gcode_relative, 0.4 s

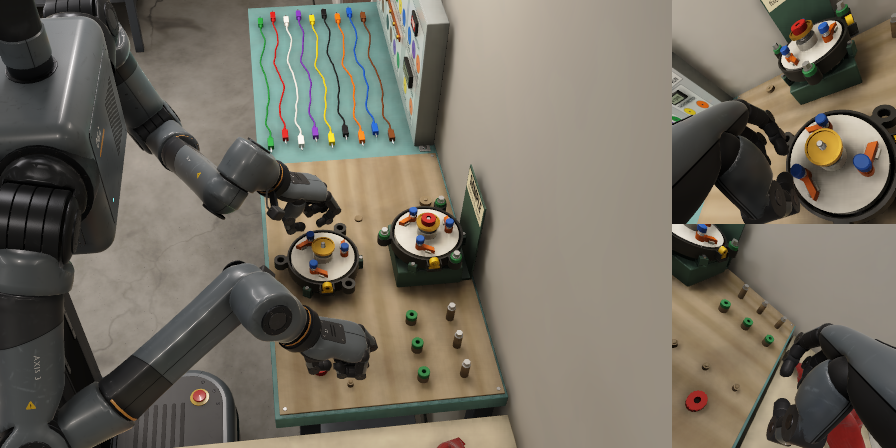R 448 -275 111, 0 0 -100, 100 4 0, 13, tips 17 26 108, 26 67 109, 6 44 75, -13 40 67. L 427 53 73, 0 -1 -100, -90 -43 0, 9, tips 17 -28 108, 25 -64 109, 6 -44 75, -13 -40 66. Base. Camera 368 -922 1148, 7 67 -74, 99 -10 1

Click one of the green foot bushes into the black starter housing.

T1 G91 G1 X73.4 Y15.1 Z-22.8 A0.0 B-0.2 C6.8 S14.6
T2 G91 G1 X-0.5 Y65.9 Z23.1 A-0.1 B-0.1 C-6.8 S8.5
